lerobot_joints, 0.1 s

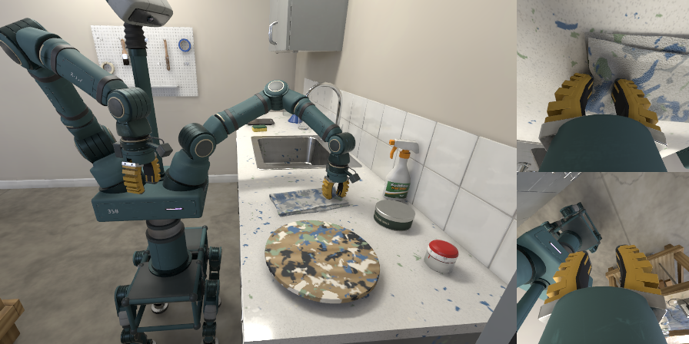R joints -26 30 22 107 -27 63 -7, 400 90 186, 0 0 -100, 94 -34 0, 38. L joints -56 -46 -101 97 -64 66 -21, 195 680 18, 0 0 -100, 17 -99 0, 29. Torso joints 101. Camera 1010 323 486, -91 8 -41, 9 100 1
{"right_j1.pos": -26.5, "right_j2.pos": 29.8, "right_j3.pos": 21.5, "right_j4.pos": 107.1, "right_j5.pos": -27.2, "right_j6.pos": 63.4, "right_j7.pos": -7.0, "right_grip.pos": 43, "left_j1.pos": -56.4, "left_j2.pos": -45.8, "left_j3.pos": -101.4, "left_j4.pos": 97.3, "left_j5.pos": -64.0, "left_j6.pos": 65.7, "left_j7.pos": -20.9, "left_grip.pos": 33, "t1.pos": 100.9}

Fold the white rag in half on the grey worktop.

{"right_j1.pos": -26.5, "right_j2.pos": 29.9, "right_j3.pos": 21.5, "right_j4.pos": 107.0, "right_j5.pos": -27.2, "right_j6.pos": 63.5, "right_j7.pos": -7.0, "right_grip.pos": 41, "left_j1.pos": -56.1, "left_j2.pos": -45.4, "left_j3.pos": -101.4, "left_j4.pos": 98.6, "left_j5.pos": -64.3, "left_j6.pos": 65.0, "left_j7.pos": -19.9, "left_grip.pos": 22, "t1.pos": 100.8}
